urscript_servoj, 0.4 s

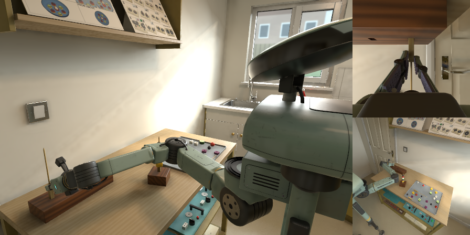R joints 30 93 -86 107 -147 80 81, 883 199 109, 88 2 -47, -1 100 1, 13. Torso joints 618. Base. Camera 128 550 574, 50 -82 -27, -85 -52 1
servoj([0.5216, 1.6158, -1.5038, 1.8741, -2.5683, 1.3903, 1.4222])
rq_move(228)
set_torso([0.618])
set_base([0.000, 0.000, 0.0000])

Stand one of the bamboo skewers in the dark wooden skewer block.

servoj([0.5227, 1.5833, -1.5389, 1.8820, -2.6144, 1.3823, 1.4455])
rq_move(255)
set_base([0.000, 0.000, 0.0001])
